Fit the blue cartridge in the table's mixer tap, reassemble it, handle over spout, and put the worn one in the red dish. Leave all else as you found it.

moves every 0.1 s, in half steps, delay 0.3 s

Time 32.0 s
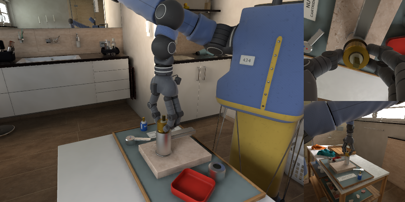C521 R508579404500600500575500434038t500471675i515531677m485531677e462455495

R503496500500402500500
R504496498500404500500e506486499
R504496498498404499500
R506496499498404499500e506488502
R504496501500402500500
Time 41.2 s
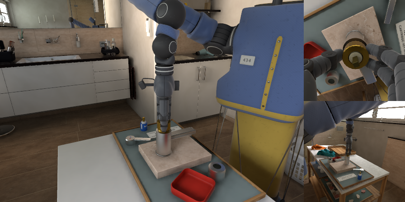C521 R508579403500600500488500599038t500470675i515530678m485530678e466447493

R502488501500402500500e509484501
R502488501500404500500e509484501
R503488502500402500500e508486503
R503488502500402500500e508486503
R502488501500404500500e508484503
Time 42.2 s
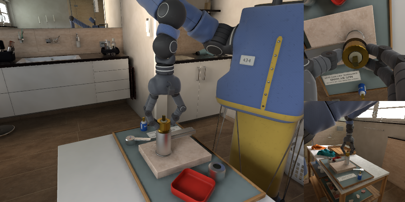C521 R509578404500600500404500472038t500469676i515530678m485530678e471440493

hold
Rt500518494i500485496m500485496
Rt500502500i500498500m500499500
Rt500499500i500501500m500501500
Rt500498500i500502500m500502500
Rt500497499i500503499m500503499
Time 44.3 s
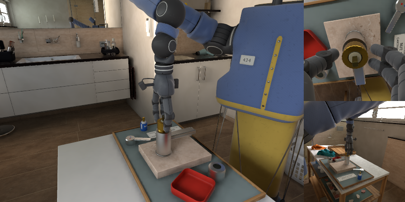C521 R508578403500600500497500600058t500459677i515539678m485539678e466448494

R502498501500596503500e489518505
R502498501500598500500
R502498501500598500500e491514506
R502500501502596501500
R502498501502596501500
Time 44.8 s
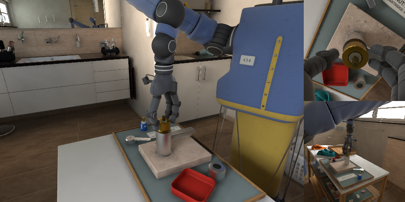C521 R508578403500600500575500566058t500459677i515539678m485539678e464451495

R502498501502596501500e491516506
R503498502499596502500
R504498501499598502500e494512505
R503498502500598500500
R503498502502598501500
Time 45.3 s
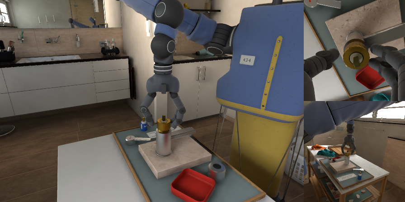C521 R507578404500600500599500483058t500459677i515539678m485539678e462454495

R503498502502596501500e493516503
R504498501500596500500
R506496499500598500500e494512505
R504498501500580500500
R504498501502542501500
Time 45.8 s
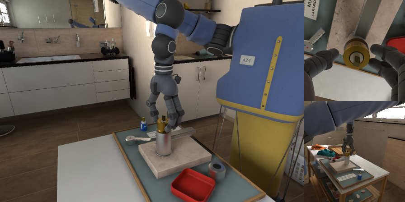C521 R508578404500600500549500413058t500459677i515539678m485539678e461458496

hold
R503498500500500500500
hold
Rt500507500i500493500m500493500
R503498500500498500500t500512500i500489500m500488500
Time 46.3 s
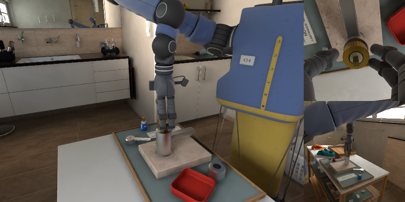C521 R508578404500600500514500401058t500459677i515539678m485539678e460459495

Rt500512500i500489500m500488500
Rt500502500i500499500m500499500
R503496502t500511496i500491498m500492498
Rt500524490i500482494m500483494
R502498501500482500500t500531487i500475492m500476492
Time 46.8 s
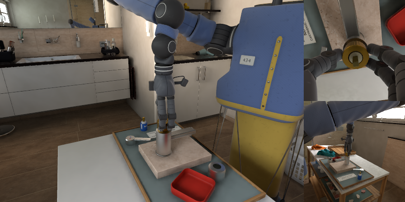C521 R508578404500600500515500401042t500467677i515533678m485532678e460459495

R503496500500444500500t500529488m500476492e502494501
R501494498500414500500t500531487i500473491m500474491
R501494498500404500500e504488501
R501494498500404500500
R501494498500404500500e504490501
R503492500500402500500
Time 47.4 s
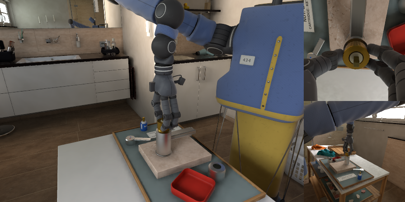C521 R508578404500600500556500417038t500470675i515531677m485531677e461457496

R503492500500402500500e505488503
R503492500500402500500e505486503
R503492500498402499500e505488503
R503492500498402499500e505488503
R503492500500402500500e504490501
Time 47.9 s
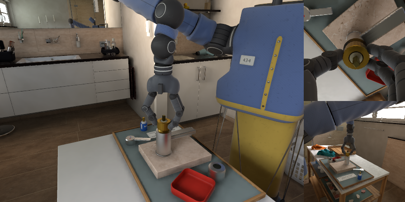C521 R507578404500600500600500491038t500471675i515531677m485531677e463454495

R504492501500404500500e504492501
R504490501500404500500e505488503
R504490501498402499500e507486505
R504490501500402500500e505488503
R503490502500402500500e506488502
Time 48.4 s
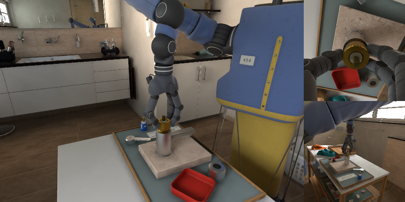C521 R508578403500600500570500571038t500470675i515531677m485530677e465450494

R503490502500404500500e506488502
R503490502500402500500e508486503
R503490502501402498500e508486503
R503488502501404498500e508486503
R503488502500404500500e505486503
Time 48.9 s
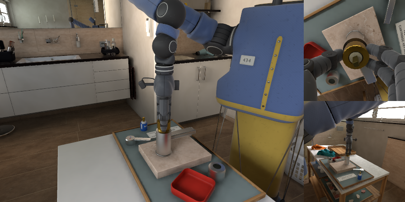C521 R508578403500600500489500599038t500470676i515531677m485530677e467447493

R503488502500402500500e506486502
R502488504500402500500e508486503
R502488504500402500500e508486506
R500488503500404500500e509484504
R500486503500404500500e509484504
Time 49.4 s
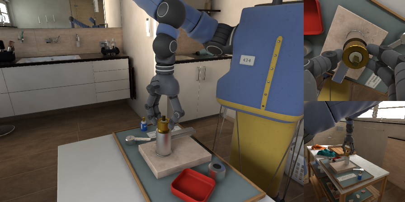C521 R509578403500600500416500554038t500470676i515531677m485530677e469443493

R500486503500404500500e508486503
R502492501500434500500e504492501
R503498500500472500500
hold
hold
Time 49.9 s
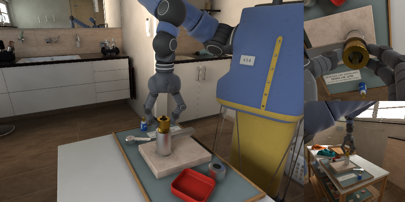C521 R508576404500600500404500471038t500470676i515531677m485530677e471439493

hold
hold
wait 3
R506488499500504500500
R506478499500506500500
R503466500
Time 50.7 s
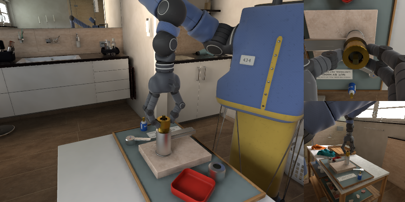C521 R508577404500600500406500466038t500470676i515531677m485530677e471439493

R502456501
R503450500
R503448500
R503458500e512480514
R503470500
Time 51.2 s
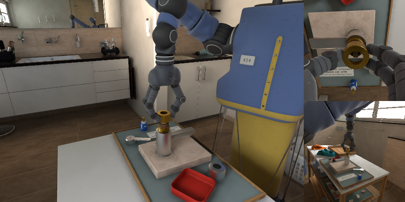C521 R509568404500600500405500468038t500470676i515531677m485530677e473435497

R503484500
hold
hold
R503498500
hold
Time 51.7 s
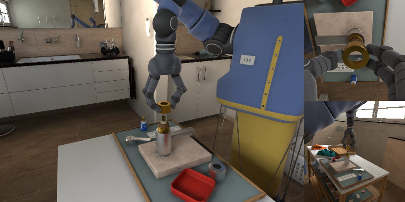C521 R509562404500600500405500468038t500470676i515531677m485530677e476431499

R496496509500502500500
R483496527500504500500
R467498550500508500500
R455500566500512500500e463548584
R448506576502516501500e457560595
R445514581502518501500e469552596
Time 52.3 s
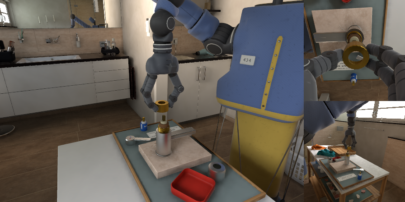C521 R505562409500600500404500471038t500470676i515531677m485530677e474433506

R445522581502522501500e481544592
R447530578502524501500e482546588
R451546573502524501500e482552578
R455558566502524501500
R462572557502524501500
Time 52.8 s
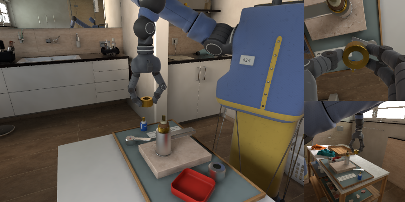C521 R490567430501600500401501489038t500470676i515531677m485530677e466446531

R469580547500522503500
R476588537500522503500e480558525
R483592527500520503500e480552511
R492592519502516501500e478554497
R497590510500512500500e479552488
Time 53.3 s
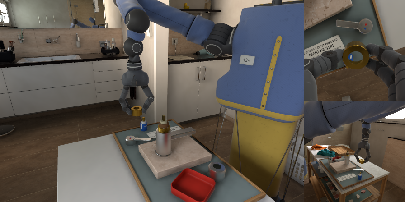C521 R479587444501600500401501510038t500470676i515531677m485530677e461462544

R500578503499508502500e480554491
R502560501e480560501
R504540501e483558510
R504522501e489546512
R503508500e494532513
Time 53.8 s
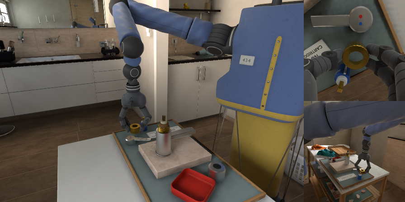C521 R477610447500600501402500520038t500470676i515531677m485530677e456475541

Re497514510
hold
hold
Rt500524492i500480494m500481494e498512506
Rt500508498i500493499m500493499e496520512
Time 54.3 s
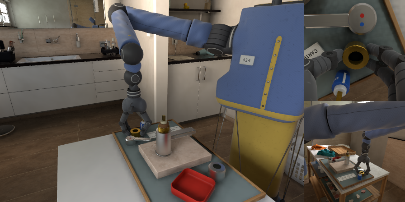C521 R478613447500600500402500520038t500470676i515531677m485530677e454481542

R502496501t500499500i500501500m500501500e497522510
Rt500498500i500502500m500502500e497522510
Rt500498500i500503500m500503500
R503492500t500497500i500504500m500504500
R503472500t500490500i500509500m500509500
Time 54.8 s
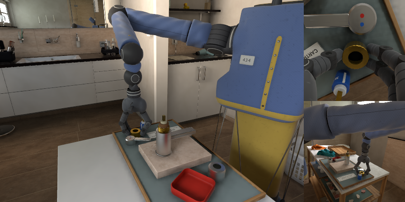C521 R477613447500600500402500520042t500467676i515533678m485532678e454484543

R503446500500502500500i500506500m500507500e511472513
R504420498500506500500t500494500i500504500e516456516
R506402492500510500500e517452517
R512396486500514500500e517454507
R517398480502518501500e514452498
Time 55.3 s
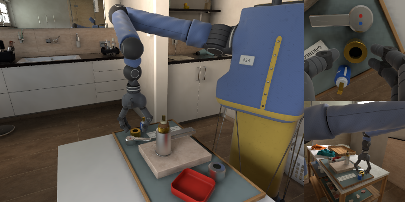C521 R478603447500600500402500522059t500458676i515540678m485540678e456479545

R523402467503520500500e511450481
R530408458501522498500e512450466
R538416446503524500500e509448450
R547426438502524501500e510448438
R553442429500524500500e510454424
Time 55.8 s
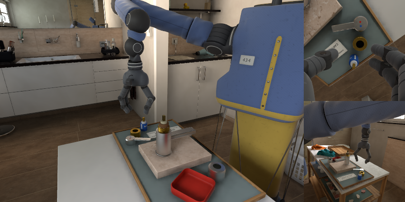C521 R482577440500600500407500537060t500458676i515540678m485540678e460465543

R556454424500524500500e508458420
R559466420500522500500e509464411
R562476416500520500500e509472408
R561486418498518499500e510482406
R557494423498516499500e508488413
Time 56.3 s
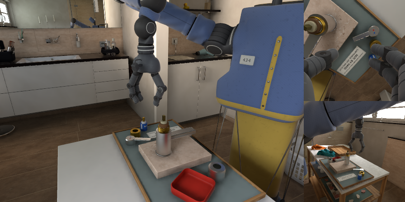C521 R496563422499600500418499557060t500458676i515540678m485540678e463451521

R546506439498512499500e506498429
R533512457498508499500
R519510479
hold
hold
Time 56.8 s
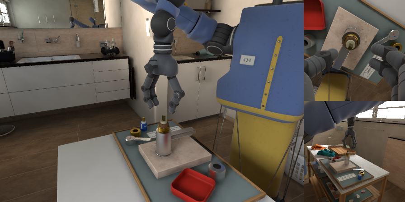C521 R508563404500600501426500567060t500458676i515540678m485540678e465447499

R502498501
hold
hold
hold
R502500501
hold
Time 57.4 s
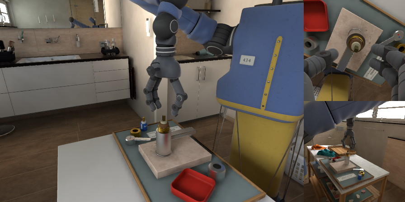C521 R509564403500600500426500567060t500458676i515540678m485540678e465448498

R503498500
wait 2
R502508501t500504500i500495500m500495500
R502518501
R502524501t500504500m500495500
R504524501t500504500i500495500m500495500
R504524501t500504500i500495500m500495500
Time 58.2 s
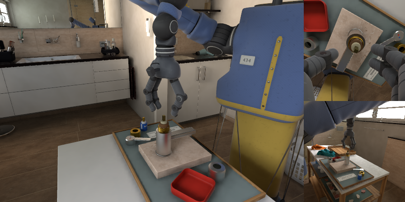C521 R509566403500600500426500567056t500460676i515538678m485538678e464449498

R504524501t500504500m500495500
R503524502t500504500i500496500m500495500
R502522501t500504500i500496500m500495500
R503520500t500504500i500496500m500495500e496510495
R503518500t500504500i500496500m500495500
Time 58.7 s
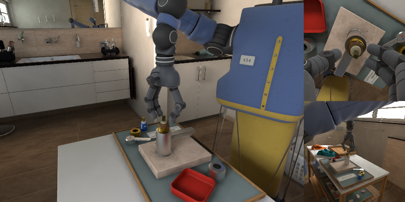C521 R509573403500600500426500567043t500465676i515532678m485531678e463453496

R503510500t500504500i500496500m500495500
Rt500504500i500496500m500495500
Rt500504500i500496500m500495500
R503498500t500504500i500496500m500501500
Rt500499500i500499500
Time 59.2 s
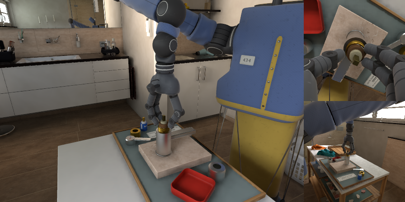C521 R509578403500600500426500567031t500472676i515526678m485524678e462455494

Rt500506498i500495499m500493498
Rt500512496i500490497m500487496
Rt500514495i500489496m500486496
Rt500515495i500488496m500485495
Rt500516494i500486495m500484494
R506494499t500518493i500485495m500482494
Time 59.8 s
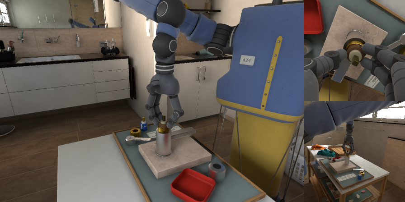C521 R508578403500600500426500567025t500475676i515523678m485523678e462455494

R504474498
R504448498
R504432498500506500500t500515494i500487495m500485495
R509432491500512500500t500517494i500486495m500484495
R518454471502520501500t500515494i500487495e515476479
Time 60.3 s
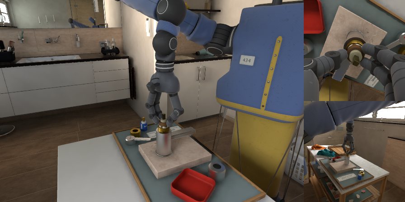C521 R509573403500600500426500567024t500476675i515523678m485522678e463453496

R530476448502528501500t500512496i500489497m500487496e518482447
R540494426500540500500t500515495i500488496m500486495e518496422
R545504416500552500500t500517493i500486495m500484494e516508411
R546512418500558500500t500518493i500485495m500483494e516516408
R546520422499560502500e515524410
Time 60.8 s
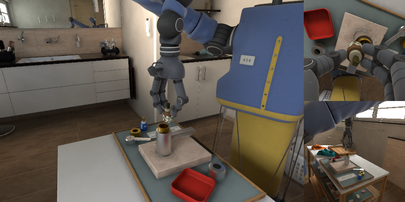C521 R514563393500600500442500582024t500476676i515523678m485522678e468447487

R542530427499560502500e514530414
R540542430499560502500e512540418
R537556438499560502500e507552424
R531572446499560502500e502562431
R521584463497552500500e497564446
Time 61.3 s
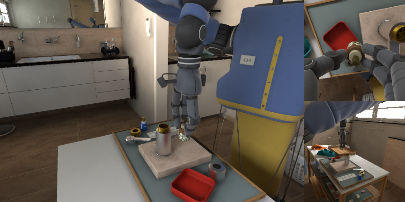C521 R525570373500600501493499600024t500476676i515522678m485522678e473452462

R515588479497542500500
R509574491497526500500
R505556496500512500500
R503528500500504500500
R503508502t500513496i500490497m500488496
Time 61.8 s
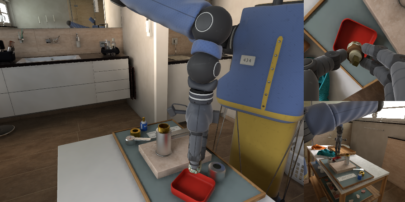C521 R530591363500600500534500594024t500476676i515522678m485522678e473468448

R503498502
Rt500512496
R503500500
R503512500
R503526502
